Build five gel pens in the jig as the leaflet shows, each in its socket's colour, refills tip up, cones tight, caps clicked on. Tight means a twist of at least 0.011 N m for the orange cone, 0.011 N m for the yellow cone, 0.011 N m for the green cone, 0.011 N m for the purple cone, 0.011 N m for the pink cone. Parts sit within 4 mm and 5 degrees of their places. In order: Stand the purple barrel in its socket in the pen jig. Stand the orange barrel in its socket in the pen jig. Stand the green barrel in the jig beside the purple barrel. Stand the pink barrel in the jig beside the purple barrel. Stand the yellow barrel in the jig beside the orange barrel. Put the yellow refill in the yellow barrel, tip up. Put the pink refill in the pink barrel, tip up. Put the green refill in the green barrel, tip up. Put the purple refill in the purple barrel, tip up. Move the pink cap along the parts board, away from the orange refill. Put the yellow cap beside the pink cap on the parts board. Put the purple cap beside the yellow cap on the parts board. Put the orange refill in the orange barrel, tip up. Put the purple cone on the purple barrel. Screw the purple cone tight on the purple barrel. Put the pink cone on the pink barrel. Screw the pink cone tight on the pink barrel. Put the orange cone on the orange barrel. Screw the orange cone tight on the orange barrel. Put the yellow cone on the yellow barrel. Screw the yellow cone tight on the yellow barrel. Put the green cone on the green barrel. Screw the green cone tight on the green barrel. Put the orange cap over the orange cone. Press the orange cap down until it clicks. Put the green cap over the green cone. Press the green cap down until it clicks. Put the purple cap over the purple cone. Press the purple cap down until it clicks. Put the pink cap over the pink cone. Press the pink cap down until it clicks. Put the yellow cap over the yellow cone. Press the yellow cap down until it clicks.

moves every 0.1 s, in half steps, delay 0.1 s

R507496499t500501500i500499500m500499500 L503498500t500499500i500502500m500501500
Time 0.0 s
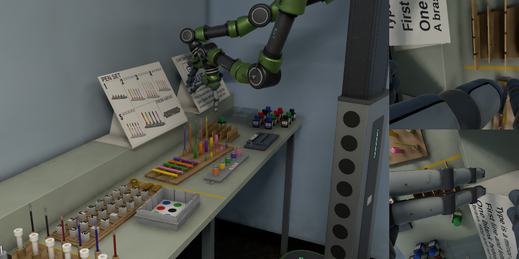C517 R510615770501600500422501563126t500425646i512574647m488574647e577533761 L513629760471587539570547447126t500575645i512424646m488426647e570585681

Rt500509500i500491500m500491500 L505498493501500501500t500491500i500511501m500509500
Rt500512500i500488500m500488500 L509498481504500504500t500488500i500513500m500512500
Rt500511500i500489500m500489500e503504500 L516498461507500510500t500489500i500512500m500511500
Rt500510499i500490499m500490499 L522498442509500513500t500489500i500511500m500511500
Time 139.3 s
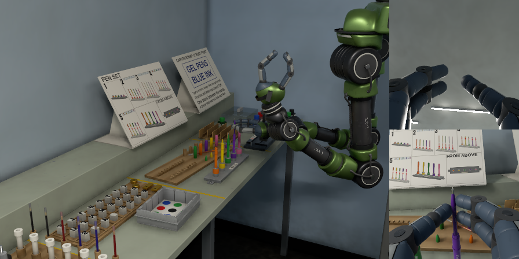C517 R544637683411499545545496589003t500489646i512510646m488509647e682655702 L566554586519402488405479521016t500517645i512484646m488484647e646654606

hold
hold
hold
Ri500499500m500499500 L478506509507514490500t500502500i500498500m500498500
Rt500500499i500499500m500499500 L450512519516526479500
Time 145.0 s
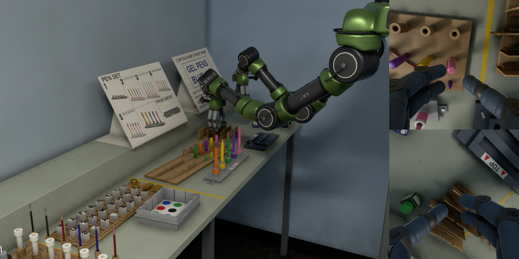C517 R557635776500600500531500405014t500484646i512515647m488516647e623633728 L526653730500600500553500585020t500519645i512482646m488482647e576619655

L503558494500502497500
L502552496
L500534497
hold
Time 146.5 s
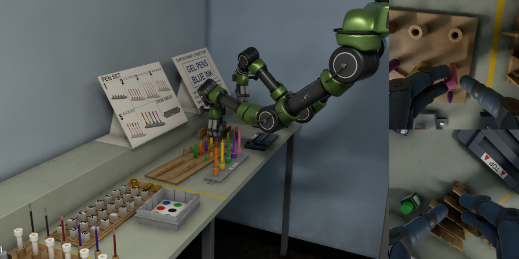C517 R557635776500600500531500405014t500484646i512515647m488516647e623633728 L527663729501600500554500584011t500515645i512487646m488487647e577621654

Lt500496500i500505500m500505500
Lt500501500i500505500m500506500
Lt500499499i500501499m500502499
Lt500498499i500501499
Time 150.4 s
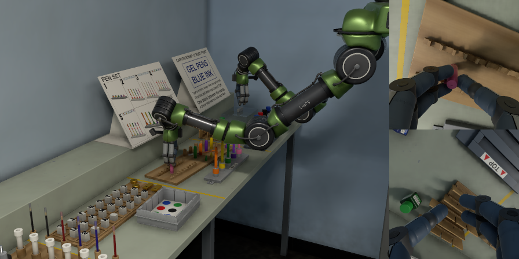C517 R557635775500600500531500405014t500484646i512515647m488516647e623633728 L480663651499600500529500596003t500512645i512491647m488491647e559623616

hold
L504498502
hold
hold
hold
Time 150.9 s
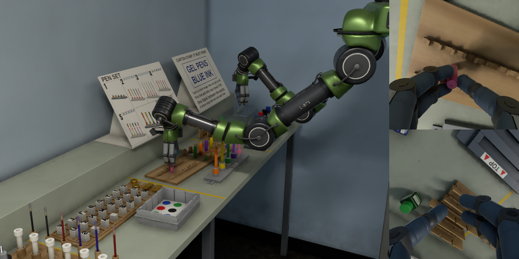C517 R557635775500600500531500405014t500484646i512515647m488516647e623633728 L480663651499600500529500596003t500512645i512491647m488491647e559623616

Lt500498499i500502499m500502499
Lt500502499i500498499m500498499
Lt500506500i500493499m500493499
Lt500507501i500491500m500491500
Li500492500m500491500
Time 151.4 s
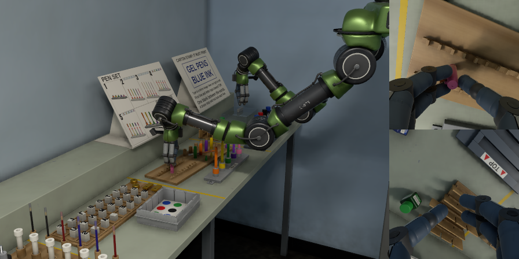C517 R557635775500600500531500405014t500484646i512515647m488516647e623633728 L480663651499600500529500596010t500515645i512488646m488488646e559623616

Lt500503500m500495500
Li500498500m500498500
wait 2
L501496499
hold
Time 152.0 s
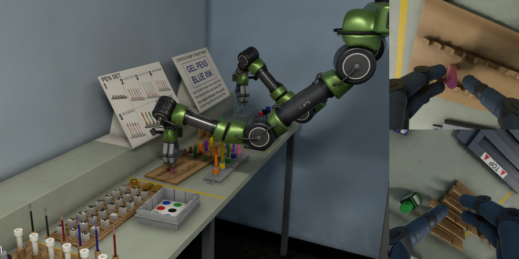C517 R557635775500600500531500405014t500484646i512515647m488516647e623633728 L480663651499600500529500596020t500519645i512482646m488482646e559623616

hold
L503484500
L504466502
L513452518500502503500
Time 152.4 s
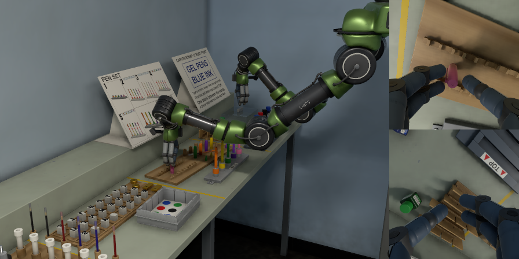C517 R557635775500600500531500405014t500484646i512515647m488516647e623633728 L480662651499600500529500596020t500519645i512482646m488482646e559623616

L532454547502506509500
L552464583502512511500
L572478614504514513500
L581484632505516512500
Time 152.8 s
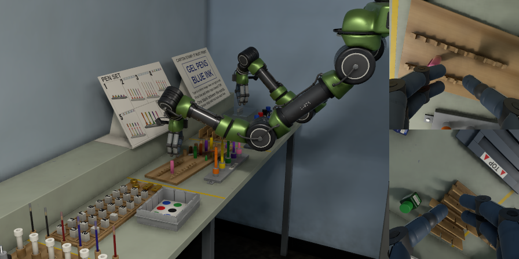C517 R557635775500600500531500405014t500484646i512515647m488516647e623633728 L485655660495600501532500595020t500519645i512482646m488482646e561625619

L586490641504514507500
L586492641504514504500
L586492641503514500500
L586492641500514497500
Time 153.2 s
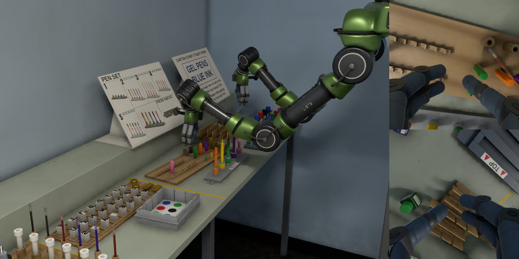C517 R557635776500600500531500405014t500484646i512515647m488516647e623633728 L499653683490599504540500592020t500519645i512482646m488482646e569629629

L584492642499516493500
L582492639496516490500
L578490632493516487500
L566500608493512487500
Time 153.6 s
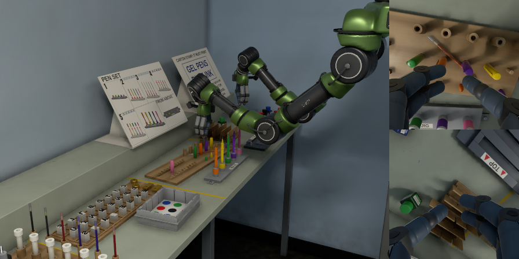C517 R557635776500600500531500405014t500484646i512515647m488516647e623633728 L513652707495600503548500588020t500519645i512482646m488482646e573627640

L546516574495508491500
L525524539497504494500
L511518515
hold
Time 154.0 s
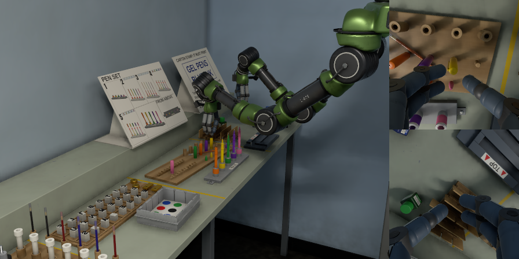C517 R557635776500600500531500405014t500484646i512515647m488516647e623633728 L520654719500600499552501585020t500519645i512482646m488482646e574622649

hold
L503500497
hold
L503502497
L500514497
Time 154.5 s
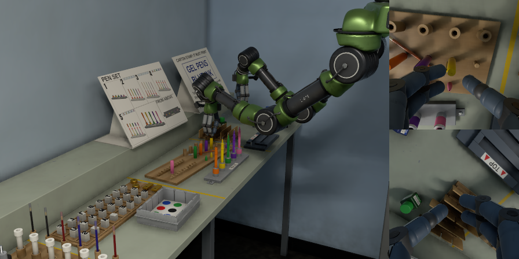C517 R557635776500600500531500405014t500484646i512515647m488516647e623633728 L521655720500600500553500585020t500519645i512482646m488482646e574621650

L500530497501502501500
L500540497
L503542497
L503528497
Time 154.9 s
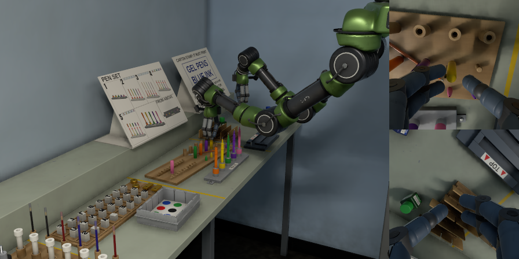C517 R557635776500600500531500405014t500484646i512515647m488516647e623633728 L521660720500600500553500585020t500519645i512482646m488482646e575622649

L503514497
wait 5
L500498497
hold
hold
Lt500496500i500505500m500505500
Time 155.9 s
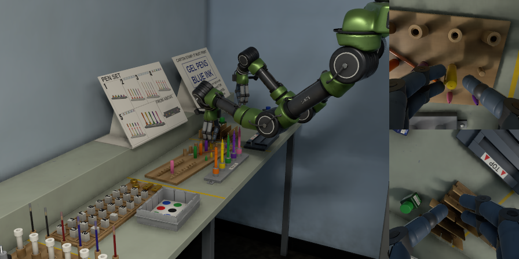C517 R557635776500600500531500405014t500484646i512515647m488516647e623633728 L521663720500600500553500585020t500519645i512482646m488482646e576623648

hold
Lt500496500m500505500
Lt500495500i500505500m500505500
Li500505500m500505500
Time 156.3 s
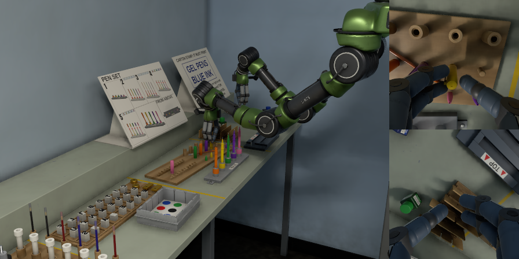C517 R557635776500600500531500405014t500484646i512515647m488516647e623633728 L521663720500600500553500585013t500515645i512486646m488486647e576623648

Lt500496500i500505500m500505500
Lt500495500i500505500m500505500
Lt500501500i500505500m500505500
Lt500498499i500502499m500502499
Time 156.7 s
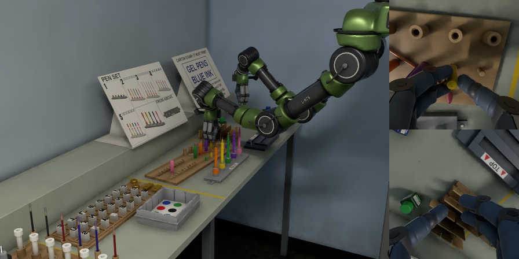C517 R557635776500600500531500405014t500484646i512515647m488516647e623633728 L521663720500600500553500585004t500511646i512490647m488490647e576623648

hold
Lt500495499i500502499m500503499
Lt500495499m500503499
L502488496
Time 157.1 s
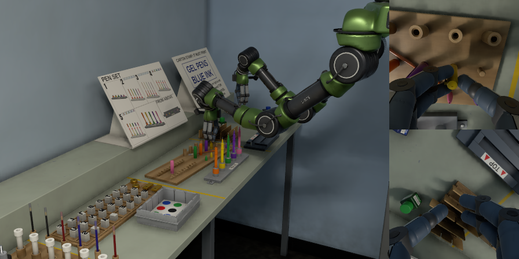C517 R557635776500600500531500405014t500484646i512515647m488516647e623633728 L521663720500600500553500585004t500512646i512491647m488491647e576623648

L502470496501500501500
L499442493508500509500
L496412484517500522500
L485402460524496529500
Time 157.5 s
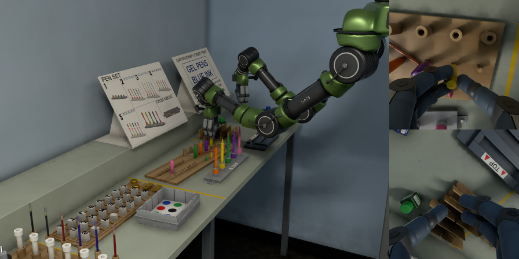C517 R557635776500600500531500405014t500484646i512515647m488516647e623633728 L520658719497600503553499585003t500511646i512491647m488491647e576624648

L465406423524492532500
L445434390517486525500
L429468370509482516500
L421496361500480506500
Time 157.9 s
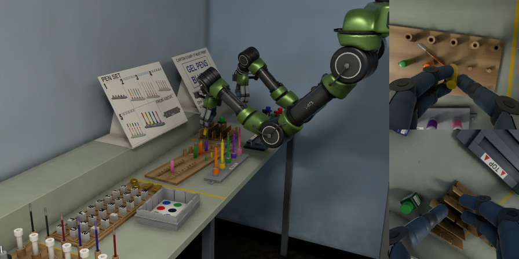C517 R558635776500600500531500405014t500484646i512515647m488516647e623633728 L515644710481597514550497586003t500511646i512491647m488491647e578630640

L418512358496480498500
L420518359492480494500
L420524359491480490500
L425536368489480483500
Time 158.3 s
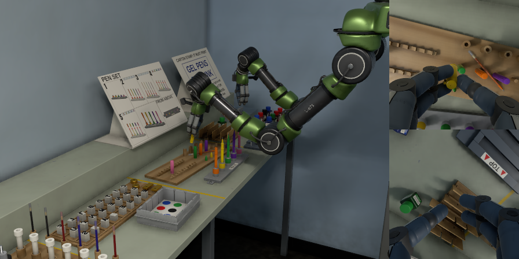C517 R557635776500600500531500405014t500484646i512515647m488516647e623633728 L500645683479597510539498592003t500511646i512491647m488491647e574633630

L430554382487482471500
L449566411487486468500
L468568448488492473500
L487560477492496483500
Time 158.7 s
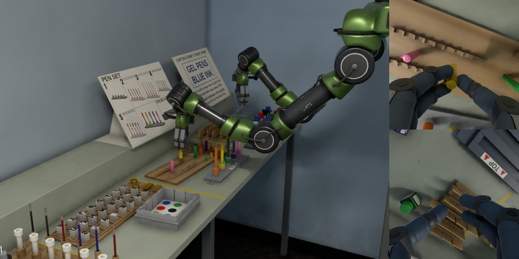C517 R557635775500600500531500405014t500484646i512515647m488516647e623633728 L488655665494600502529499596003t500511646i512491647m488491647e566628622

L499548493
L501530499
L504514499500500500500
L503504500
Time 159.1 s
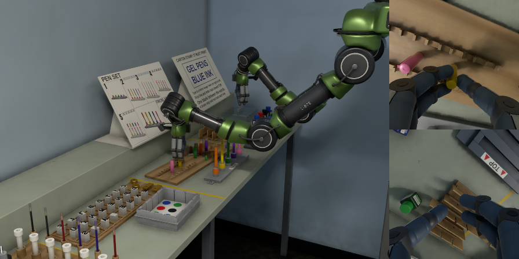C517 R557635776500600500531500405014t500484646i512515647m488516647e623633728 L488663663500600500528500596003t500511646i512491647m488491647e563626622

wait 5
L503498500
hold
hold
Lt500498499i500502499m500502499
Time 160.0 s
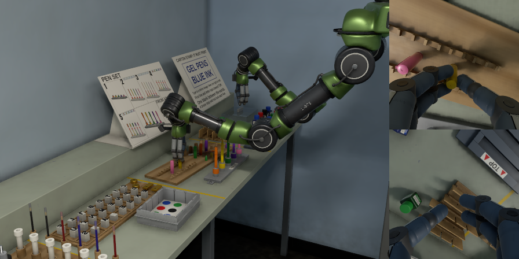C517 R557635775500600500531500405014t500484646i512515647m488516647e623633728 L488663663500600500528500596003t500511646i512491647m488491647e564626622

Lt500502499i500498499m500498499
L503496500t500507500i500493500m500493500
Lt500508500i500492500m500491500
Li500492500m500492500
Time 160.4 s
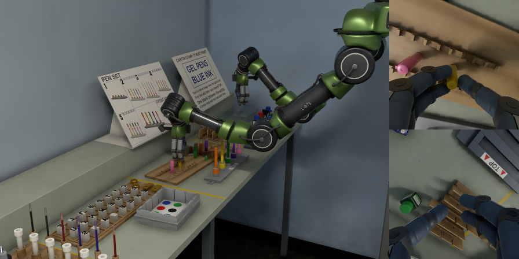C517 R557635776500600500531500405014t500484646i512515647m488516647e623633728 L488663663500600500528500596010t500515645i512488647m488488647e564626622

Li500496500
Lt500501500m500498500
hold
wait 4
L503484500
